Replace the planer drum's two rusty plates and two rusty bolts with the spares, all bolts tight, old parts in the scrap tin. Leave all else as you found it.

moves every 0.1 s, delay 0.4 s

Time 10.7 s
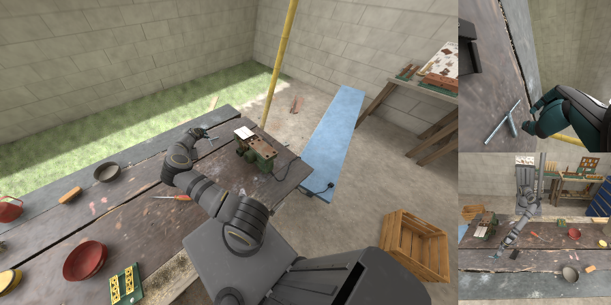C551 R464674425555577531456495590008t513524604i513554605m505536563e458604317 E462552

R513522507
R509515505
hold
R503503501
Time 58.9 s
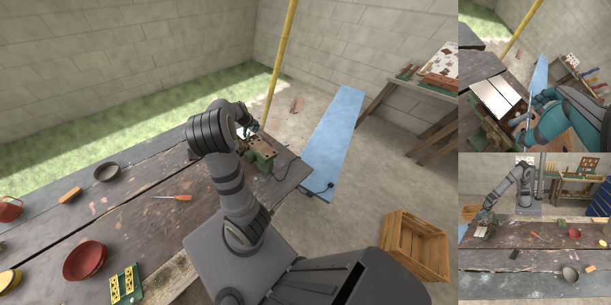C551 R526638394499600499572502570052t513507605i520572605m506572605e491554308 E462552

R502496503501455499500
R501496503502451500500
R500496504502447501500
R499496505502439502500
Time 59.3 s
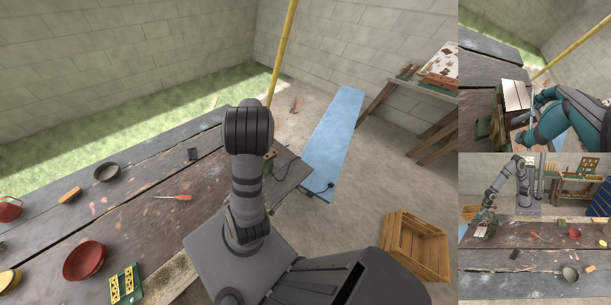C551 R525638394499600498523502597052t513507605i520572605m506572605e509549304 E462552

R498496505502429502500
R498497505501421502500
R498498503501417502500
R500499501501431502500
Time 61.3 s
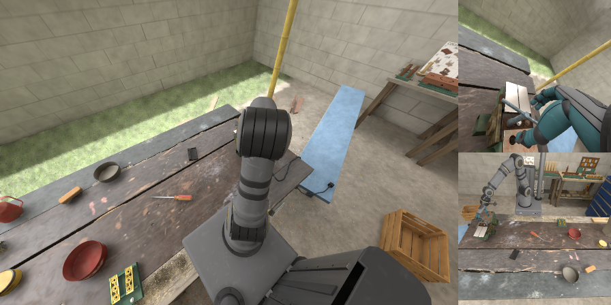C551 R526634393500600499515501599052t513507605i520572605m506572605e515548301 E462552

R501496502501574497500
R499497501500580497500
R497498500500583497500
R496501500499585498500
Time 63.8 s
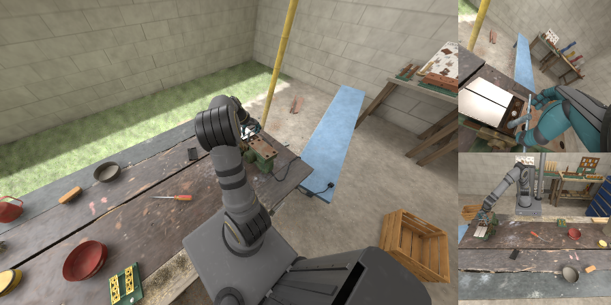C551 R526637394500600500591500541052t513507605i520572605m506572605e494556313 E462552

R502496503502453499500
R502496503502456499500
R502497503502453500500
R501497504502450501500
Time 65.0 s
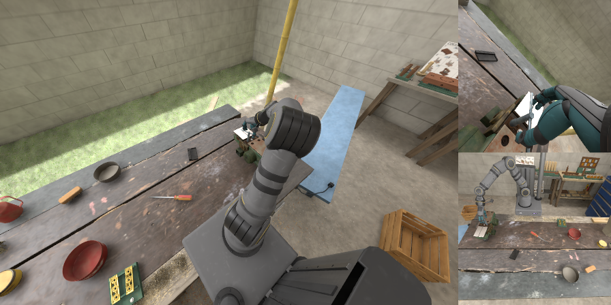C551 R525637395502600499435502576052t513507605i520572605m506572605e531553308 E462552

R501498499500543500500
R501496498500567500500
R502494497500578500500
R503492497501574500500
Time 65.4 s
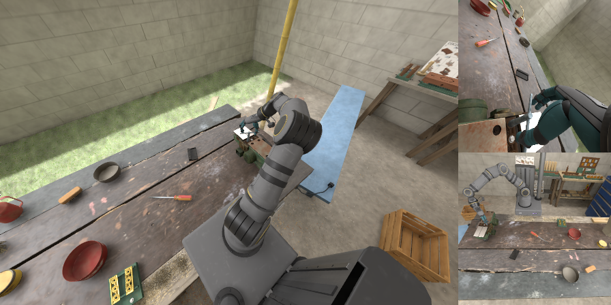C551 R525637395500600500404500526052t513507605i520572605m506572605e540564318 E462552

R503492497501567500500
R502492498501559500500
R500493499501553500500
R499494500502548500500
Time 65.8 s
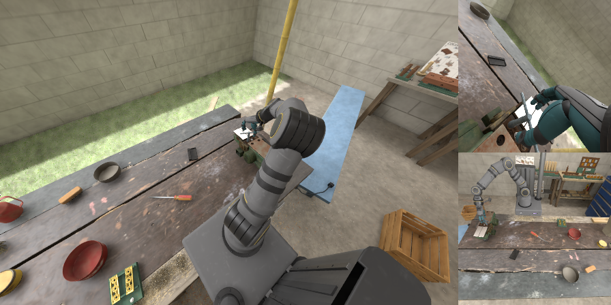C551 R525636395501600499438501578052t513507605i520572605m506572605e534555310 E462552

R498494500502545500500
R498495501502544500500
R499496500501548500500
R500497501501555499500
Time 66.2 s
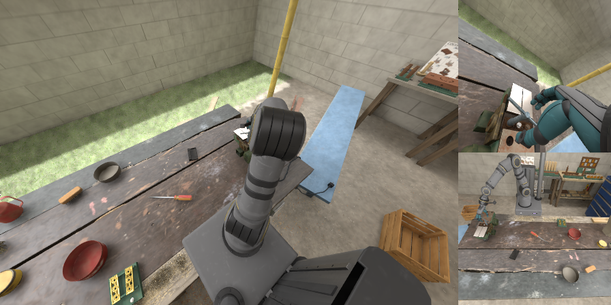C551 R526635394500600498496502600052t513507605i520572605m506572605e521548302 E462552

R501497501501562498500
R501497502501571497500
R500497501500578497500
R499497501500583497500
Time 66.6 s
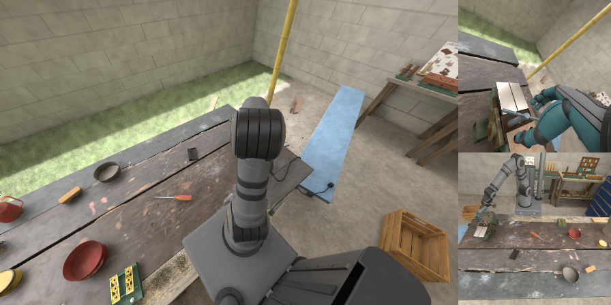C551 R525634393498600499542502591052t513507605i520572605m506572605e512547301 E462552

R497499500499585498500e477541557
R496502500499585498500
R495506499498578499500
R496511499498555499500
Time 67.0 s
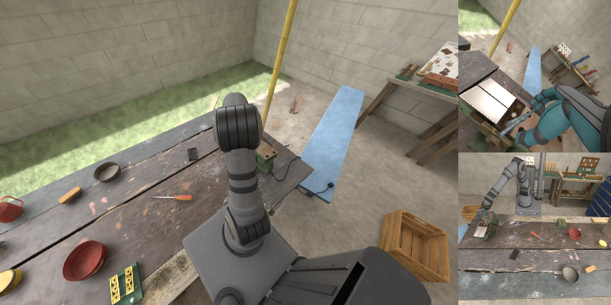C551 R526633394498600500592502540052t513507605i520572605m506572605e504551308 E462552

R497514499498524500500
R499511499499484500500
R501506499499452500500
R501502499499430500500
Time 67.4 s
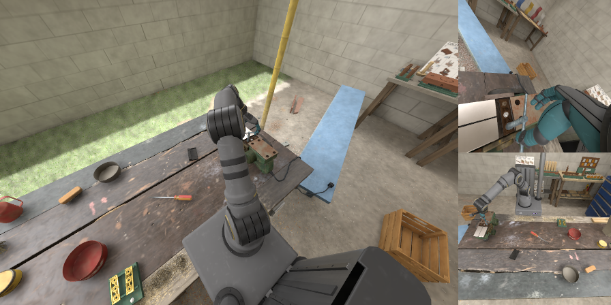C551 R525634394500600502590501457052t513507605i520572605m506572605e498563324 E462552

R501500499499420499500
R501500500500415499500
R500500500500416499500
R500500500500420500500
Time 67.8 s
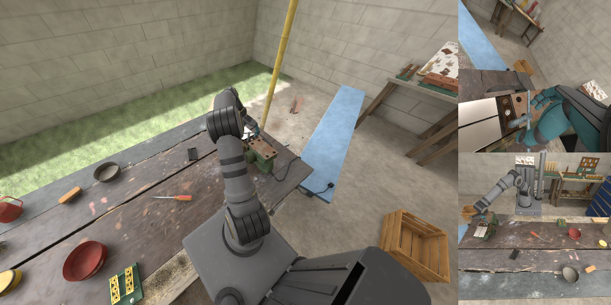C551 R525637394500600501595501468052t513507605i520572605m506572605e497566327 E462552

R499500500500426500500
R500499500500434500500
R501499501501443499500
R502498502502450499500
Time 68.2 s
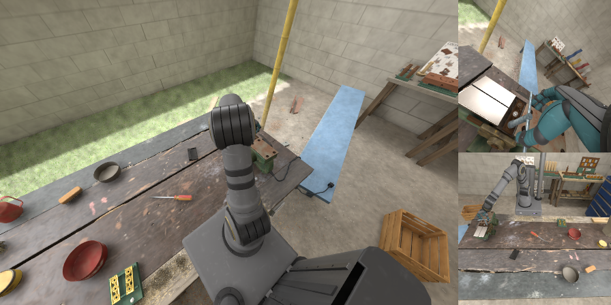C551 R526637394500600500586500550052t513507605i520572605m506572605e502553312 E462552

R503498503502454499500
R503498503502453500500
R502497504501451500500
R500496505502447501500e555514504
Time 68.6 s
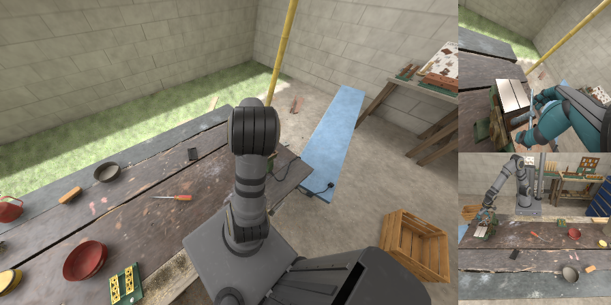C551 R525638393499600498535502594052t513507605i520572605m506572605e511548304 E462552

R499495505502440502500
R499495505502430502500
R499495504501422502500
R499496504501418502500
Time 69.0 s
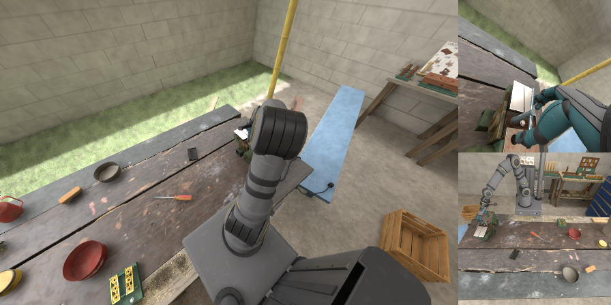C551 R526638394502600498487502599052t513507605i520572605m506572605e522549303 E462552

R501499502501431502500
R502500500500454502500
hold
hold
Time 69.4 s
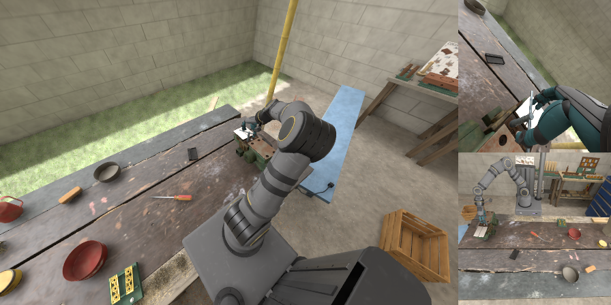C551 R525637395502600499426502567052t513507605i520572605m506572605e539556308 E462552

R500500500
hold
hold
R500499501500516500500
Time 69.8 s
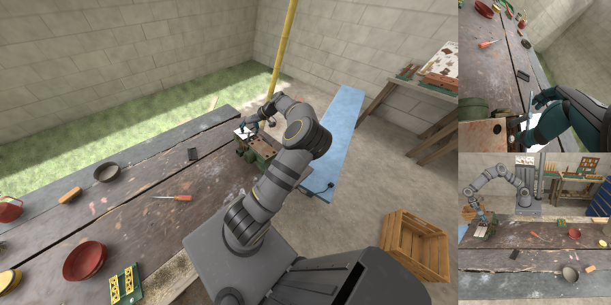C551 R525637395500600500403500523052t513507605i520572605m506572605e547567317 E462552

R500499500500539500500
R501497499500562500500
R501494498500576500500
R502493497500577500500
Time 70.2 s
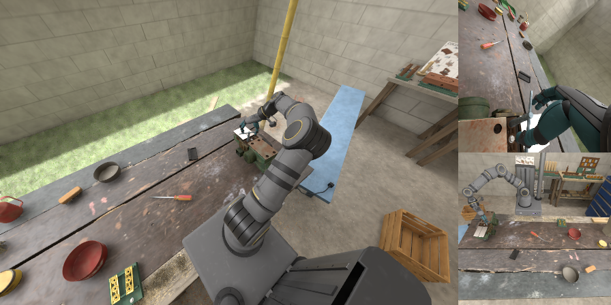C551 R525637395500600500402500522052t513507605i520572605m506572605e547568318 E462552

R503493497500572500500
R502493497501565499500
R501493498501558499500
R499492499502552500500
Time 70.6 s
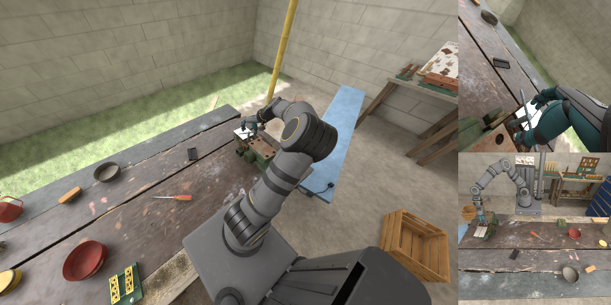C551 R525636395500600499432501573052t513507605i520572605m506572605e541558309 E462552

R498492500502548500500
R498493501502546500500
R499495501501549499500
R500496501501555498500
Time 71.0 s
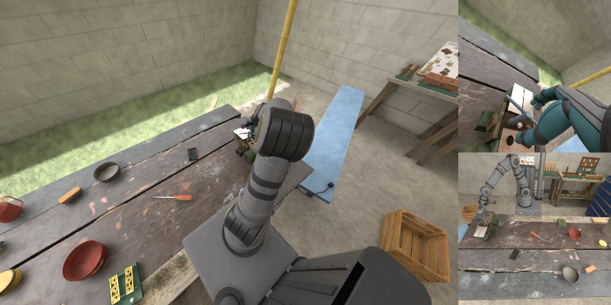C551 R526635394500600498493502600052t513507605i520572605m506572605e524549302 E462552

R500497501501563498500
R500497502501571497500
R499498501501578497500
R498498501500583497500e479530553
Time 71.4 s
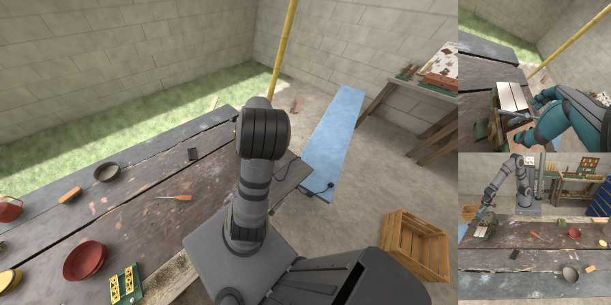C551 R525633393498600498541502591052t513507605i520572605m506572605e514547301 E462552

R497499500499585497500
R496502500499585498500
R496505500498578499500
R496511499498555499500
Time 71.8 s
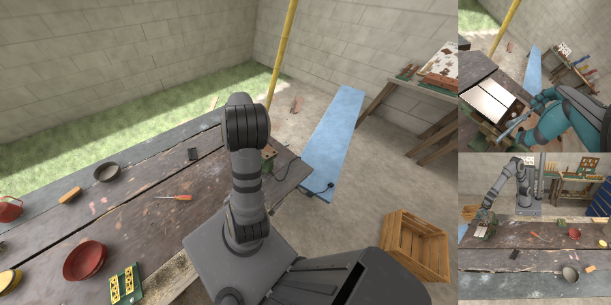C551 R525633394498600500592502540052t513507605i520572605m506572605e508550308 E462552

R497514499498524499500
R499511499499484499500
R501506499500451500500
R502502499500430500500
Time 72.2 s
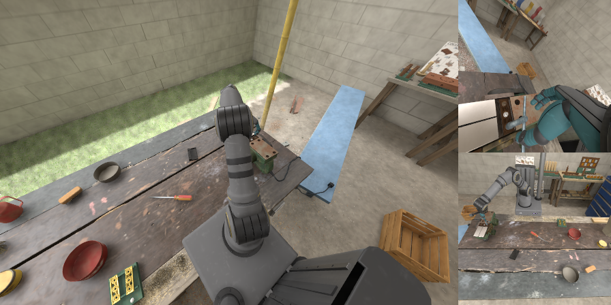C551 R525633394499600502590501457052t513507605i520572605m506572605e503562325 E462552

R502500499499419500500
R501500500499416499500
R500500500500416499500
R499500500500420499500
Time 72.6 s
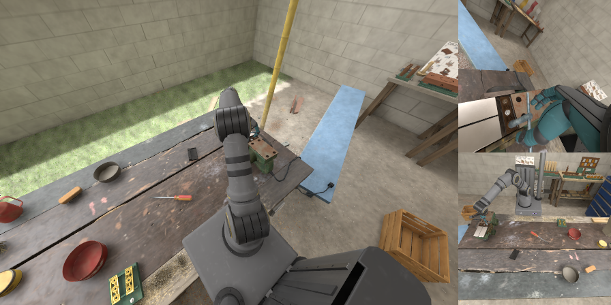C551 R525637394500600501595500468052t513507605i520572605m506572605e502565327 E462552

R499500500500424500500
R500499500500433500500
R501498501501441500500
R502497502502449499500
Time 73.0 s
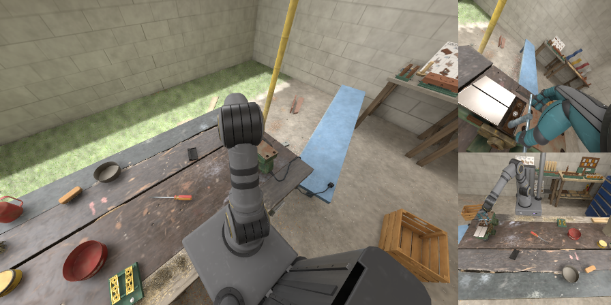C551 R526637394500600500587501550052t513507605i520572605m506572605e506553312 E462552

R503498503502453499500
R502498504502452500500e550507498
R501498504502449501500e561513500
R500496505502446502500e567520502
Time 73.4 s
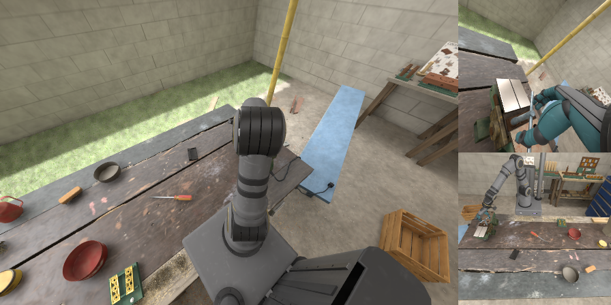C551 R525638393499600498534503594052t513507605i520572605m506572605e513548303 E462552

R500494505502438502500e571530507
R499494505502429502500
R499495505502421502500
R500496503501419502500
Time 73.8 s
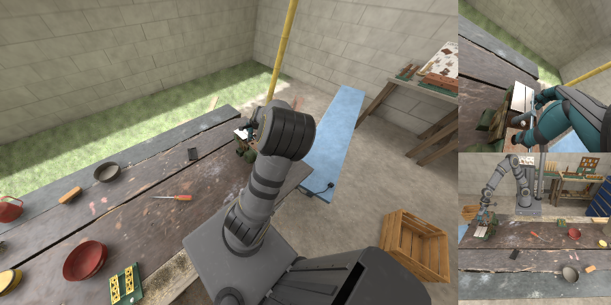C551 R526638394501600497484503599052t513507605i520572605m506572605e525549303 E462552

R502499502501436502500
R502500500
R501500500500500501500
R501498499500536501500
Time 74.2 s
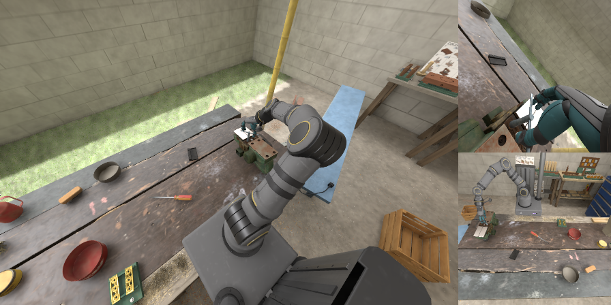C551 R524637395502600499423502563052t513507605i520572605m506572605e545559307 E462552

R501496498500563500500
R502494497500577500500
R502494497500577500500
R503494497500572500500
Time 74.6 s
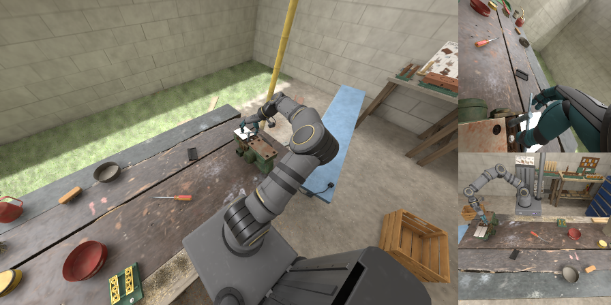C551 R525637395500600501405500531052t513507605i520572605m506572605e552570315 E462552

R502493498501566500500
R501492499502559500500
R499491500502553500500
R499491500502549500500
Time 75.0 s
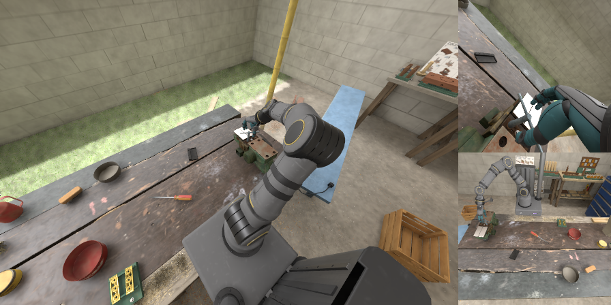C551 R525636395501600499451501587052t513507605i520572605m506572605e541556305 E462552

R499493500502549500500
R500495500501555499500
R500496501501561498500
R500497502501570497500
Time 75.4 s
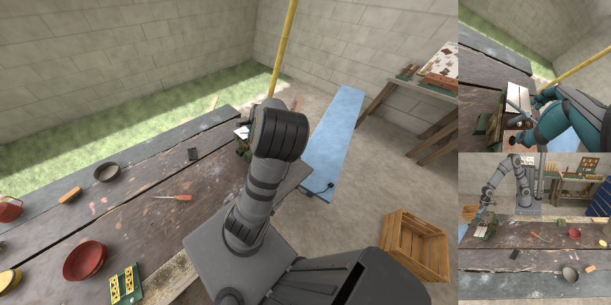C551 R526634394500600498510502599052t513507605i520572605m506572605e522548301 E462552

R500497502501577497500e484518541
R499498501501582497500
R498499500500584497500
R497501500499585498500
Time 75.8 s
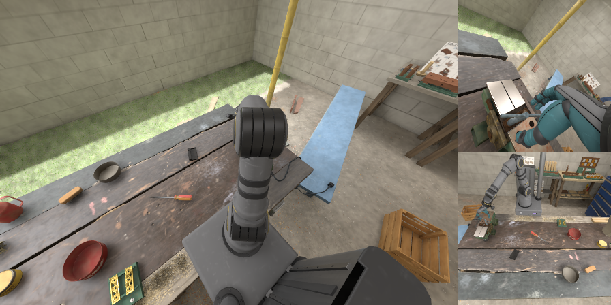C551 R525633393497600499562503578052t513507605i520572605m506572605e513548302 E462552

R495503500498584499500
R495508500498565499500
R496513499498541499500
R497513499
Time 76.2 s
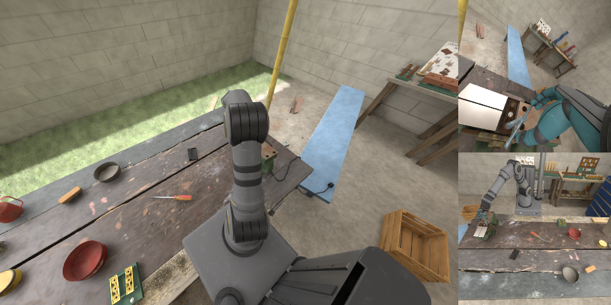C551 R525633394498600501600502506052t513507605i520572605m506572605e509554315 E462552

hold
hold
R500501500
hold
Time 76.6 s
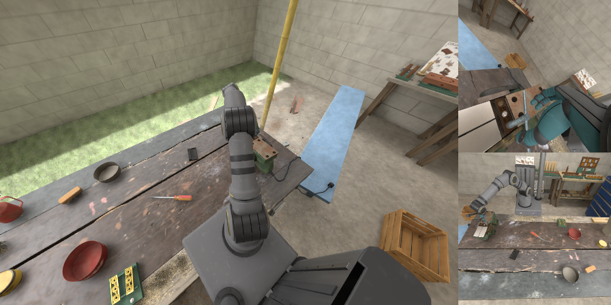C551 R525635393500600501583501444052t513507605i520572605m506572605e506567329 E462552

hold
R501500500500475500500
R502500500500451500500e502467469
R502499499500429500500
R502499499500420500500
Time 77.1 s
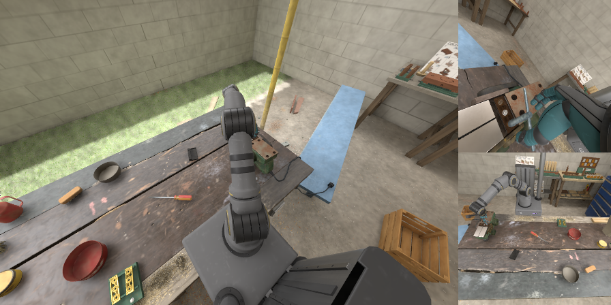C551 R524637394500600500581500441052t513507605i520572605m506572605e506569331 E462552

R501499500500416499500
R500499500500416499500
R499499500500420499500
R500499499500425500500
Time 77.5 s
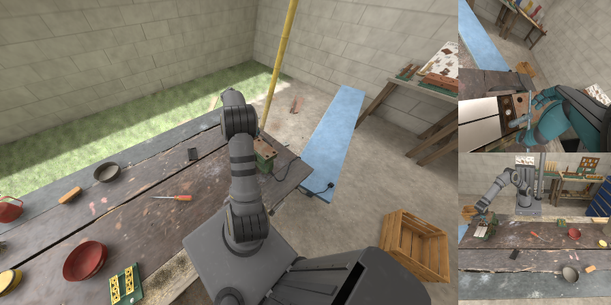C551 R525637394500600500596501473052t513507605i520572605m506572605e506562325 E462552

R500500500500432500500
R501499501501441500500
R502499503502448500500
R503498503502452500500
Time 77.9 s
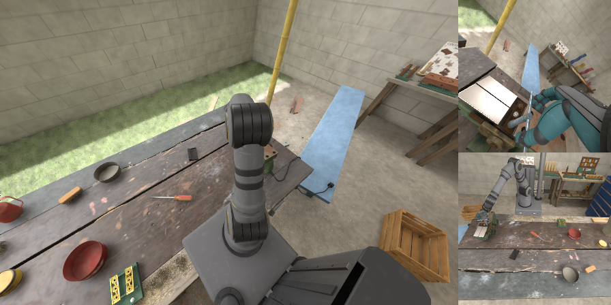C551 R526637394500600500583501556052t513507605i520572605m506572605e510551309 E462552

R503499504502452500500
R502498504502450500500e563515497
R500496505502447501500
R500494505502440502500
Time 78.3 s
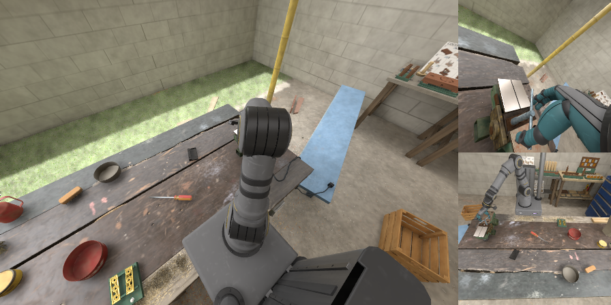C551 R525638393500600498530502595052t513507605i520572605m506572605e516548303 E462552

R500492505501431503500
R500494505501423503500
R500496504501419502500
R501499502501432502500
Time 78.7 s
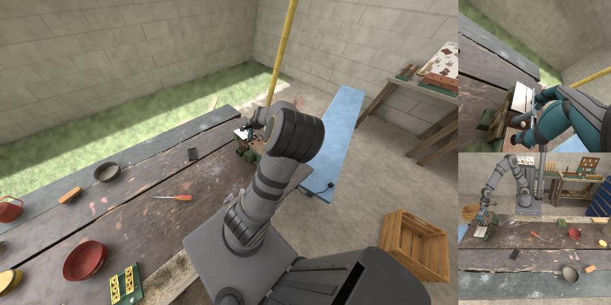C551 R526639394502600498480502598052t513507605i520572605m506572605e532551302 E462552

R501500501500455502500
R501500500499492502500
R501499499499530501500
R501497498500559500500
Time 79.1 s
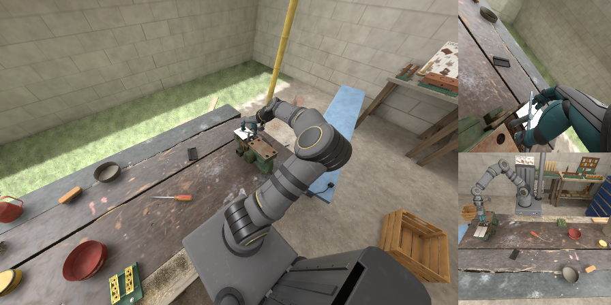C551 R524636395502600500418502558052t513507605i520572605m506572605e552566308 E462552

R502494498500576500500
R502494497500578500500
R502494497500574501500
R502494498501567500500
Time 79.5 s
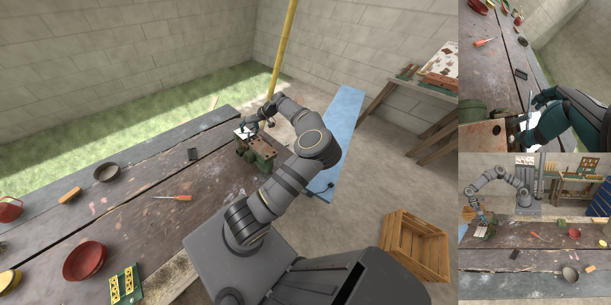C551 R525637395500600500406500534052t513507605i520572605m506572605e555572313 E462552

R502492498502561500500
R501491499502556500500
R499490500503552500500
R499491500502552500500
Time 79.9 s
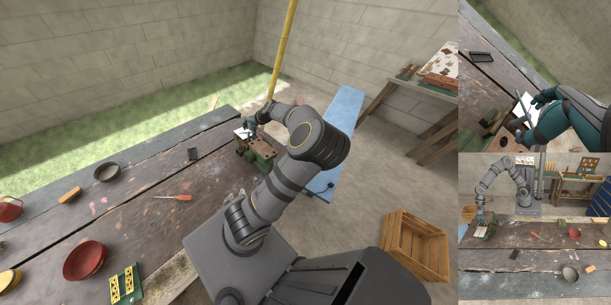C551 R525635395501600498456502590052t513507605i520572605m506572605e541555303 E462552

R499493501502558499500
R500495501501564498500
R500496502501573497500
R500497502501579497500e487519544
